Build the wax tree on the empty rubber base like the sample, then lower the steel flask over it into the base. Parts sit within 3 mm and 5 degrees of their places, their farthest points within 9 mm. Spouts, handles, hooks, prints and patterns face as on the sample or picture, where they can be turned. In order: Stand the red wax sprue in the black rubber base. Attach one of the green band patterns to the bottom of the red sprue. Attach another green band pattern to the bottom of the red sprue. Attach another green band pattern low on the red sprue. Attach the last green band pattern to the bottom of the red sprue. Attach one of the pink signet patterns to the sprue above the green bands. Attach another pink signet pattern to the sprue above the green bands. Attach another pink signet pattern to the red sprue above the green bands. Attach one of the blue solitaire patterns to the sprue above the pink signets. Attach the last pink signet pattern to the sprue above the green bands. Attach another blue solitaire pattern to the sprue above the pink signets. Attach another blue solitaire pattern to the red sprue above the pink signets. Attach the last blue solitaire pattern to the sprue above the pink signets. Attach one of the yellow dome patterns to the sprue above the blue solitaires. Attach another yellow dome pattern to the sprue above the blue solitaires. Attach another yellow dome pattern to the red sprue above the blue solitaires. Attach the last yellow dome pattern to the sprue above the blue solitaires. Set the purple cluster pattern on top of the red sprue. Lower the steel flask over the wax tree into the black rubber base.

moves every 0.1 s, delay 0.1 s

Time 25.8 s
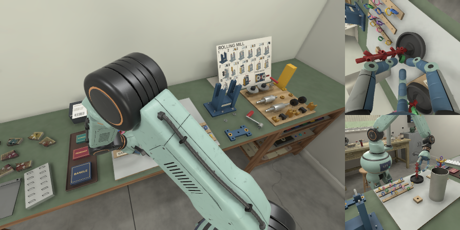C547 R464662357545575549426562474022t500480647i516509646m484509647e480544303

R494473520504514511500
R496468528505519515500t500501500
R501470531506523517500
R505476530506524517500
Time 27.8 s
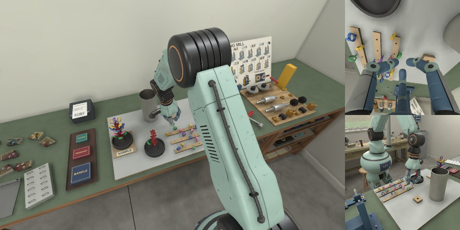C547 R497663391517598509495492600020t500482647i516509646m484509647e511542326

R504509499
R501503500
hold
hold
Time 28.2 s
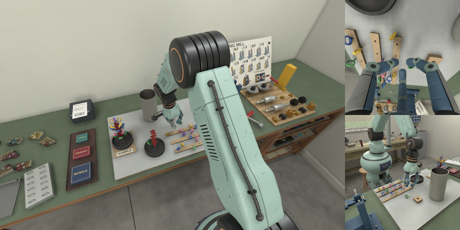C547 R500668391517598508501492600020t500482647i516509646m484509647e511544328

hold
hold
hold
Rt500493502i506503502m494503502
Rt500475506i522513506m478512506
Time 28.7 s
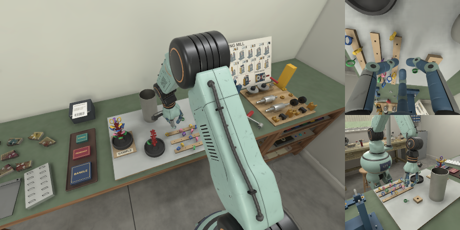C547 R500668391517598508501492600020t500482647i516509646m484509647e511544328

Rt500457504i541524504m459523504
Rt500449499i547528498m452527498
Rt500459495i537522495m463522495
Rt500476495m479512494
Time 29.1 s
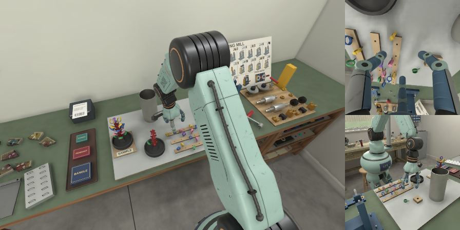C547 R500668391517598508501492600099t500443652i550529652m450529652e511544328

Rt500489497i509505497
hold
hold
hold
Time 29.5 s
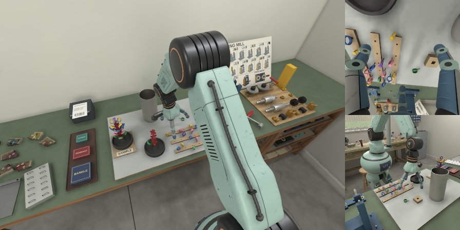C547 R500668391517598508501492600142t500418647i570541647m430540647e511544328

R503497503499494501500t500513500i490494500m510494500
R505494506497488501500t500513500m511494500
R508495509496483501500i491494500m510495500
R509499512496479502500t500507499i492495499m509495499
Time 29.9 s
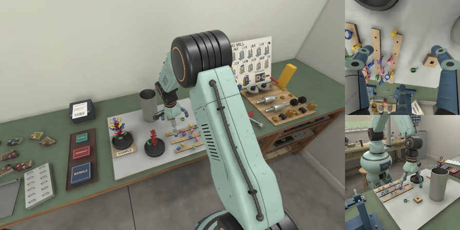C547 R501666392515599508493493600129t500427647i563537647m437536647e512544328

R510501514496476502500t500506500i491495500m510494500
R510502514496475502500t500506500i491495500m510494500
R510502514496474502500t500506500i490495500m510494500
R511503514496474502500t500507500i490495500m510494500
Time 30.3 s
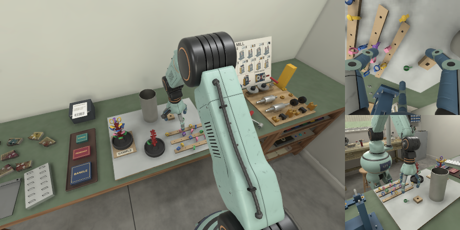C547 R505666397511599506463498593111t500435647i555531647m447531647e516546331

R511505514496473503500t500508500i490494500m510494500
R510506514497473503500t500508500i490494500m510494497
R510506513498475503500t500508500i490494496m510494493
R510506513498476503500t500508500i490494492m510494490
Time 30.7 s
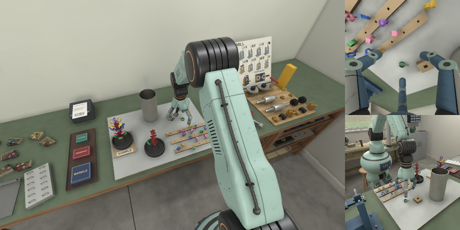C547 R509668403506600503430502571088t500443647i544525647m458524647e520550336

R509507511498479502500t500508500i490494488m511494489
R507508509499482502500t500511495i490494489m510494492
R506509508500485502500t500512492i491495493m510495496
R505509507500489502500t500512489i492495497m502499498
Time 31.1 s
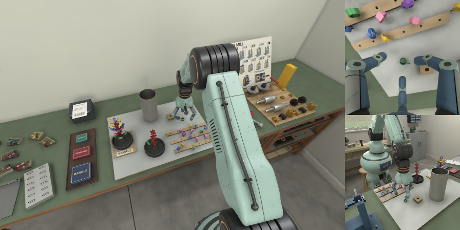C547 R513671408501600501409500541058t500454646i529517636m473516634e523555340

R502506503500494501500t500513490i497498499m504498499
Rt500510493i496498499
R500500500t500508497
Rt500505499i498499500
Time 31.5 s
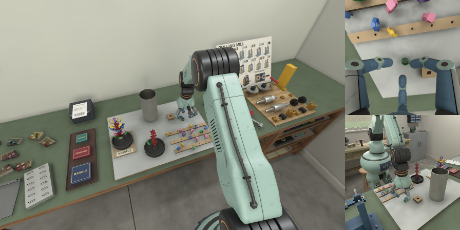C547 R515674410499600501405499531040t500469635i523513633m477513633e524558341

Rt500494503i498499499m502499499
Rt500493501i500499500m500500501
Rt500502499
Rt500507498i500500501m499500501
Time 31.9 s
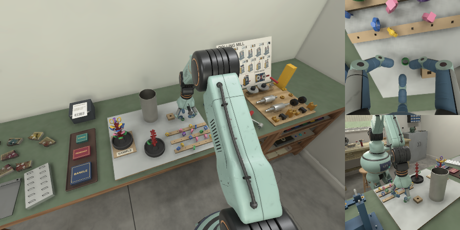C547 R515674410499600501405499531036t500469635i520512632m480512632e524558341

hold
hold
hold
R500508500
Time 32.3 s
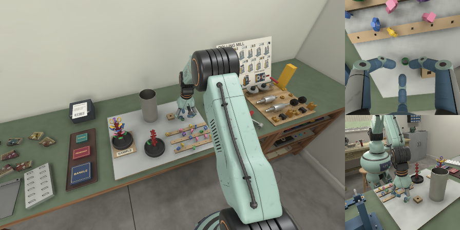C547 R515674410499600501405499531032t500476633i521512633m479512633e524558341

R500516500500501500500
R500519500
R500516500500501500500
R500511500
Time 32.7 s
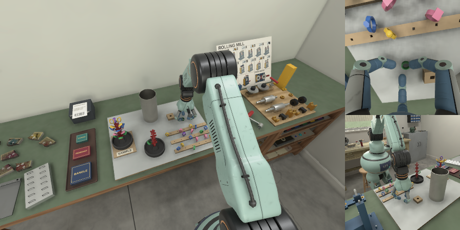C547 R515679410499600501405499532032t500476633i520512633m479512633e524561343

R500506500
hold
hold
Rt500504500i495497500m505497500
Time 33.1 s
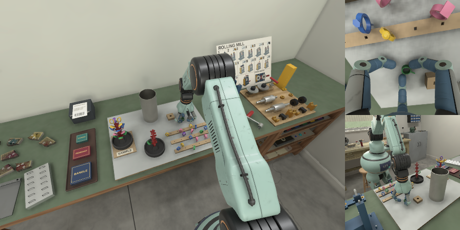C547 R515683410499600501405499533032t500476633i520512633m479512633e524563344

hold
Rt500504500
Rt500504499i496498499m504498499
Rt500504500i499500499m501500499
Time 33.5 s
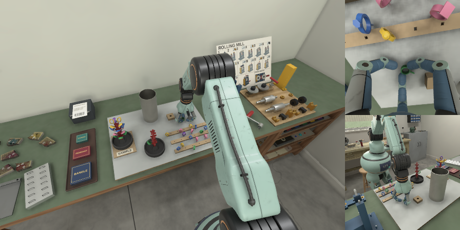C547 R515683410499600501405499533024t500480633i517509633m482510633e524563344

Rt500499500i498499499m502499499
Rt500500499i495498497m505498497
Rt500500498i494497496m506497496
Rm506498497
Ri495498497
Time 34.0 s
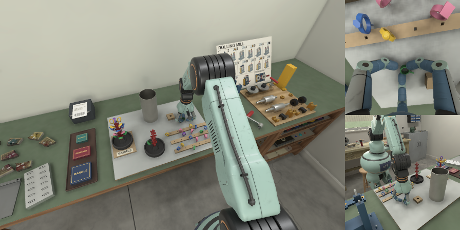C547 R515683410499600501405499533021t500482632i516508633m483508633e524563344

Ri495499498m505499498
hold
hold
hold
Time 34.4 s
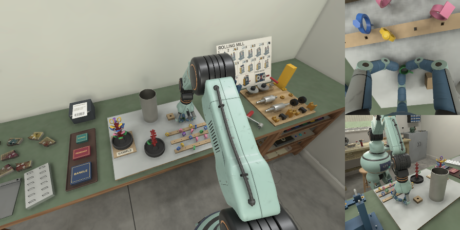C547 R515683410499600501405499533019t500483631i516507632m484507632e524563344

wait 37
R500498500
R500495500
R500494500
R500493500
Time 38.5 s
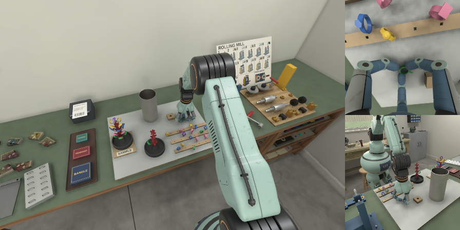C547 R515682410499600501405499533019t500483631i516507632m484507632e524562344

R500492500
R500490500
R500489500
R500490500
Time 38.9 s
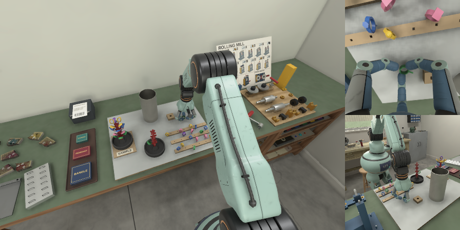C547 R515679410499600501405499533019t500483631i516507632m484507632e524560342

R500493500
hold
hold
hold
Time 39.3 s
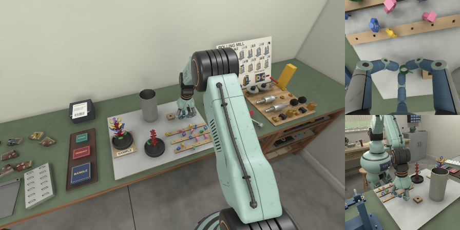C547 R515675410499600501405499533019t500483631i516507632m484507632e524558342

R500490495501498498500
R499479488503495496500
R495470477506491492500
R491467468508487488500
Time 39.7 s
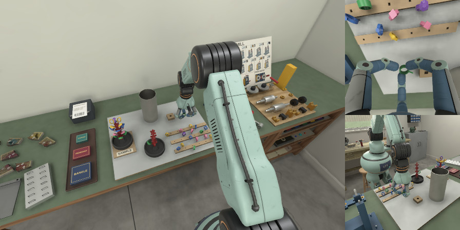C547 R515669406503600504404502528019t500483631i516507632m484507632e523553338

R486467462509484485500
R482472461509483482500
R477478462508483481500
R473483463507483479500
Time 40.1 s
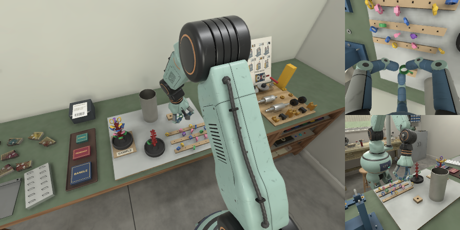C547 R509657393520596519402519509019t500483631i516507632m484507632e516536322

R469489464506482477500
R465495466506482476500
R465501469505485477500
R468507473503488480500
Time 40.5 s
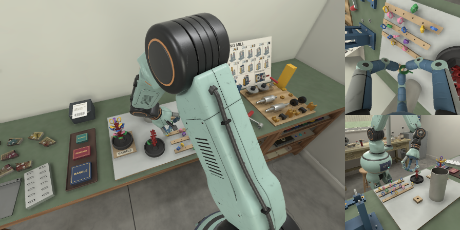C547 R495651376545580539417554485019t500483631i516507632m484507632e503532310

R478511479502492486500
R490512486501495492500
R497508493500498497500
hold
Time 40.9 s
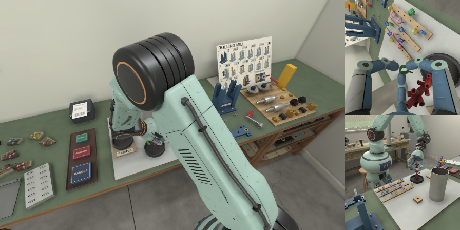C547 R487655368554570547430568479019t500483631i516507632m484507632e491538308

hold
hold
R497505497499501500500
R495510495498501500500
R494513495
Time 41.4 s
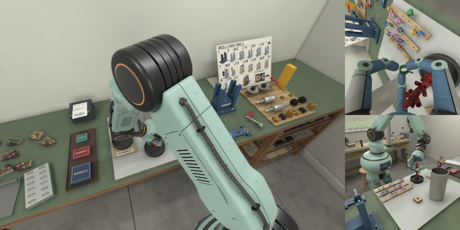C547 R486656367554570546430568479019t500483631i516507632m484507632e489539308

R495514497
R496514498
R498513498
R499508499
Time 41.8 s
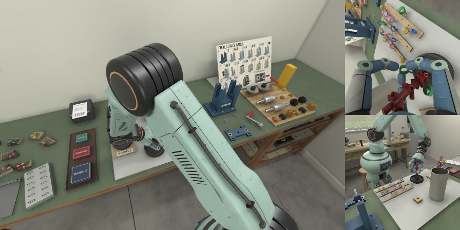C547 R484662365555571545430568478019t500483631i516507632m484507632e486543309

hold
hold
R498501499501500500500
R496503498
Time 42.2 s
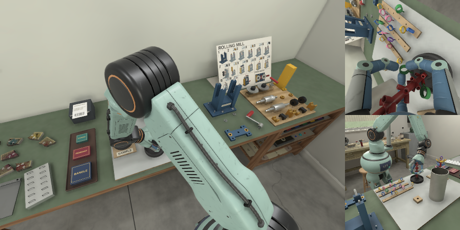C547 R484665365554571545430568478019t500483631i516507632m484507632e485545310

R496504498
R496504498500501501500
hold
R500501500500500500500
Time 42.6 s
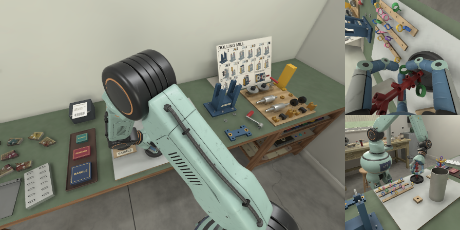C547 R482666364554571545429568479019t500483631i516507632m484507632e483546310

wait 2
R500500500
Rt500499501i497501499m503501499
Rt500497501i501503500m500503500
Rt500496502i503504501m497504501
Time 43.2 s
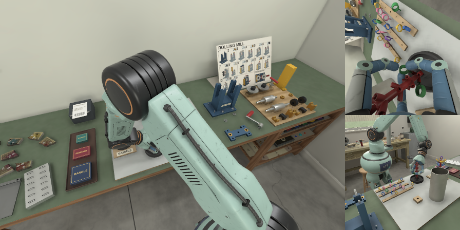C547 R482666364554571545429568479019t500482631i516507632m484507632e483546310

Ri503504501
Rt500498501m497503501
R500499500m499501500
R500494500t500499500
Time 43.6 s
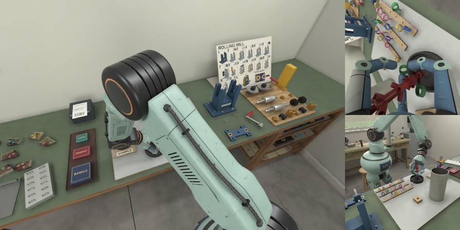C547 R482666364554571545429568479027t500479633i519511633m481511633e483546310

R500489500
R502486501
R503486502
R506488504
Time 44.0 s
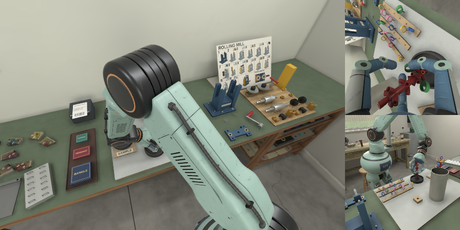C547 R483661364554571545429568479028t500478633i519511633m481511633e485543309

R507490505
R507490505
R505490504
R503493502
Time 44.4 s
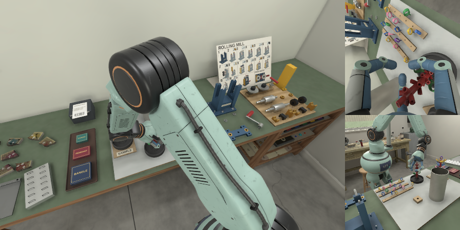C547 R486657366554571545429568479028t500478633i519511633m481511633e489540308

hold
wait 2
Rt500498502i502501502m498501502
Rt500485510i513507510m487507510
Rt500466516i532518516m468518516
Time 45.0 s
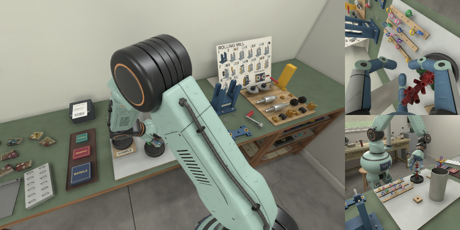C547 R486655367554571545429568479028t500478633i519511633m481511633e490539308

Rt500454513i545526512m455526512
Rt500458505i540523504m460524504
Rt500471498m475515498
Rt500485497i511506497
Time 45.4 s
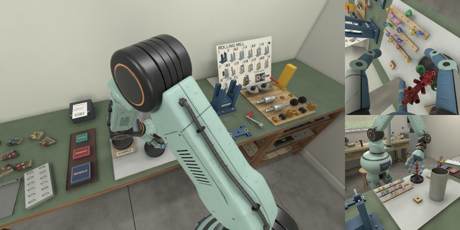C547 R486656367554571545429568479121t500433649i560535649m440535649e490539308

hold
hold
Rt500499500
R500497499500502502500t500510501i492495500m508495500
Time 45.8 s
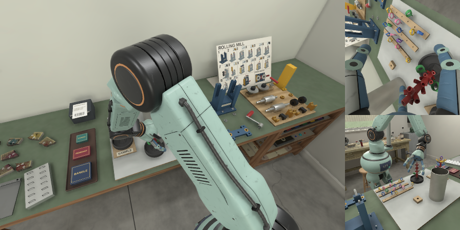C547 R486656367554571545429568479142t500419646i571540647m429541647e490539308

R501489498500506505500t500514500i489494500m510494500
R503481496499512509500t500512500i490494500m510494500
R505477494499518513500t500507499i491495499m509495499
R506475494498523515500t500505500i490495500m510494500
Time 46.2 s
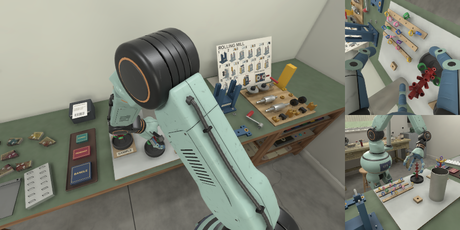C547 R487651365553575540423562486124t500431647i561535647m439535647e493535306

R506477495498525515500t500505500i490494500m510494500
R505480496498526515500t500506500i489494500m510494500
R505483497498527514500t500507500i490494500m510494500
R506485497498528512500t500508500i490494500m510494500
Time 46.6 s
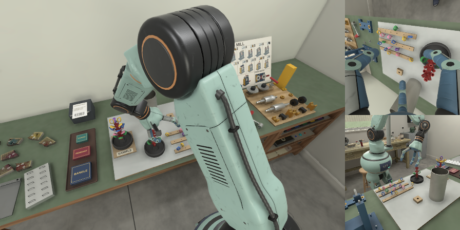C547 R489641363545587520411543516103t500437647i550529647m450529647e504527303

R506487498497529511500t500508500i490494500m510494500
R505489499497529510500t500508500i490494500m510494500
R505491500497529509500t500508500i490494500m510494500
R506493500497529508500t500509500i489494500m511494500
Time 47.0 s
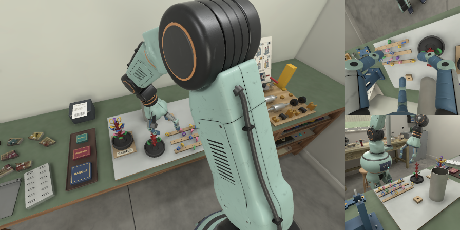C547 R491636361533594500420529552079t500447647i538522647m462522647e510525304

R506495500496529507500t500512500i489494500m511494500
R505498501496529506500t500512500i489494500m511494500
R505500502496529505500t500512500i489494500m511494500
R505501502495529505500t500512500i490494500m511494500
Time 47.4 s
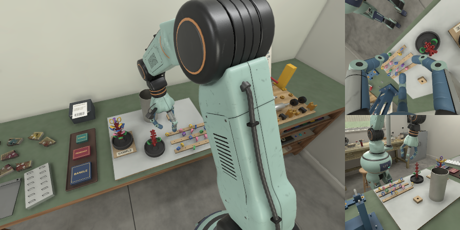C547 R493634361518597483447524581052t500459647i526515647m474515647e514525307

R505502503494529505500t500512500i495497500m505497500
R505504504494529504500t500512500i496497500m504497500
R505507504493530503500t500509500i499499500m501499500
R505509505492530503500t500502499i493496498m507496498
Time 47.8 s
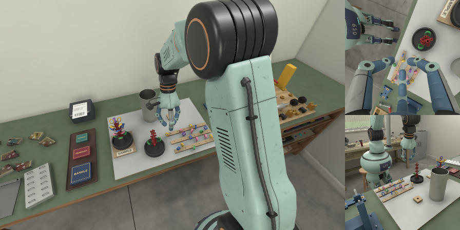C547 R495634362501596470484529594029t500474647i518510647m482510647e518527312

R505511505492529503500t500502500i499500500m501499500
R504512506491528503500t500503499i497498498m503498498
R503515507490528502500t500507498i495497497m505497497
R503517508490528502500t500499500i501500500m499501500
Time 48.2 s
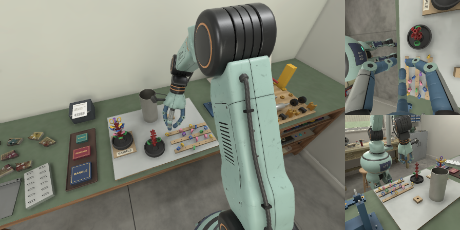C547 R496639364482591462524542588021t500478646i514508646m486508646e522531319

R503518507490525502500t500501499i498499499m502499499
R503519507491522502500t500499501i504503502m496503502
R501519507492519502500t500501500i499500500m501500500
R500517505493516502500t500504499i496498498m504498498
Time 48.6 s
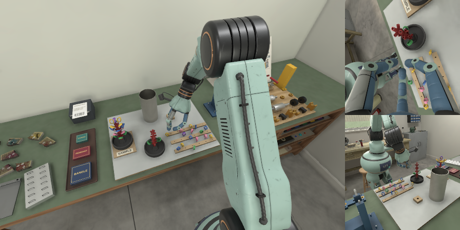C547 R497647367464584459553554565017t500480645i513507645m487507645e526537327

R498514503495511501500t500507497i491495495m509494495
R496511501497506501500i492495496m508495496
R495508500t500498502i506503503m494503503
R494505499
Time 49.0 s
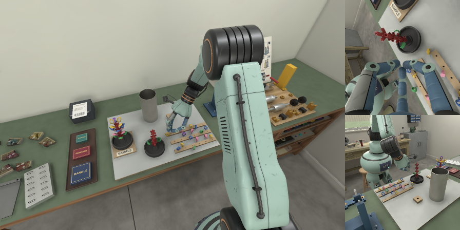C547 R496653368455579459562561550004t500486643i507504642m493504642e528542332

R494504498i508505504
R495504498
R495504498
R495504499
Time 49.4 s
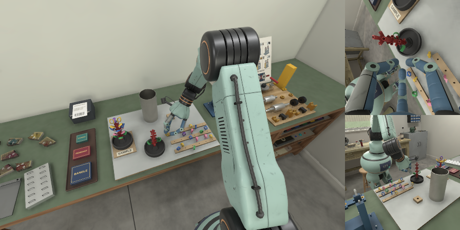C547 R493655368455579459562561550019t500482646i515508646m485508646e527543332

R495504499
R495504498
R495504498
R494505498
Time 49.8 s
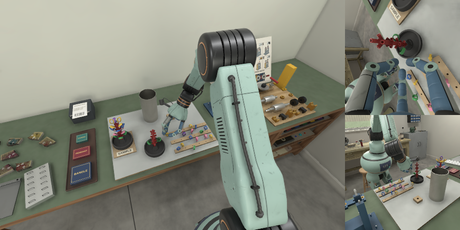C547 R491657367455579459562561550020t500482647i515509646m484509646e526544333

R494505499
R495504499
R495504498
R496503498
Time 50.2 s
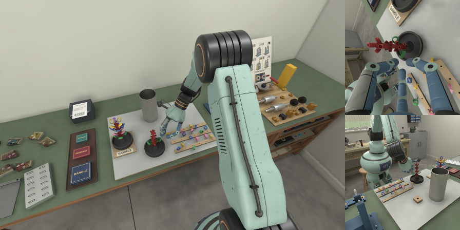C547 R489659367455579459562561550020t500482647i515509646m484509646e524545333

R498502499
hold
R500500500
hold
